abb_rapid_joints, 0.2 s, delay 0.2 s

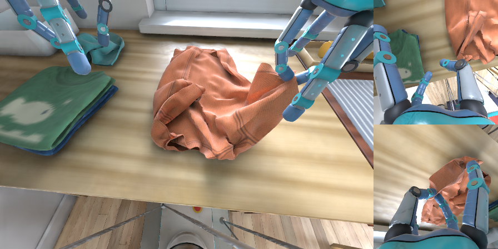R joints 63 51 -65 133 77 -89 27, 313 -151 118, 0 9 -100, 42 91 8, 0, tips 0 -8 120, 76 0 122, 0 5 118, -81 0 120. L joints 88 55 -85 124 -90 73 22, 357 146 145, -2 -7 -100, 43 -90 6, 26, tips 0 20 123, 96 0 109, 0 -19 123, -95 0 110. Torso joints 400. Base. Head 0 56. Camera 148 0 239, 56 0 -83, 0 -100 0
T_ROB_R: MoveAbsJ [63.5,51.3,-64.9,133.2,76.7,-89.1,26.7], vmax, fine, tool0;
T_ROB_R: g_MoveTo 0.0;
T_ROB_R: Set_thumb [0.0,-7.6,119.9];
T_ROB_R: Set_index [75.9,0.0,121.8];
T_ROB_R: Set_middle [0.0,4.9,118.5];
T_ROB_R: Set_ring [-80.7,0.0,120.2];
T_ROB_L: MoveAbsJ [87.6,54.8,-85.0,124.0,-89.6,72.7,21.6], vmax, fine, tool0;
T_ROB_L: g_MoveTo 25.6;
T_ROB_L: Set_thumb [0.0,19.6,123.5];
T_ROB_L: Set_index [96.0,0.0,108.5];
T_ROB_L: Set_middle [0.0,-19.4,123.3];
T_ROB_L: Set_ring [-95.0,0.0,109.7];
Set_torso [400.3];
Set_base [0.0,0.0,0.0];
Set_head [0.1,56.1];

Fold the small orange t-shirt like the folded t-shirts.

T_ROB_R: MoveAbsJ [63.2,52.1,-64.7,133.5,76.8,-89.0,26.2], vmax, fine, tool0;
T_ROB_R: Set_thumb [0.0,15.3,101.0];
T_ROB_R: Set_index [75.6,0.0,122.0];
T_ROB_R: Set_middle [0.0,-24.9,89.6];
T_ROB_R: Set_ring [-84.7,0.0,117.4];
T_ROB_L: MoveAbsJ [88.6,49.1,-84.9,120.3,-89.7,73.7,27.3], vmax, fine, tool0;
T_ROB_L: g_MoveTo 25.7;
T_ROB_L: Set_index [96.2,0.0,108.4];
T_ROB_L: Set_middle [0.0,-19.5,123.0];
T_ROB_L: Set_ring [-95.7,0.0,109.2];
